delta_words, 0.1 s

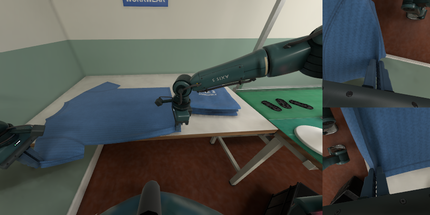R 73 372 332, 0 100 1, -8 -1 100, 4. L -424 367 174, 0 100 1, 8 1 -100, 4. Base. Head -4 38. Camera 401, 0 61 79, 100 0 0

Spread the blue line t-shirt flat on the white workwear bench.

R right 4 near 20 tipaway 0 close 4 L right 4 down 1 near 20 tipaway 0 open 2 B500500500
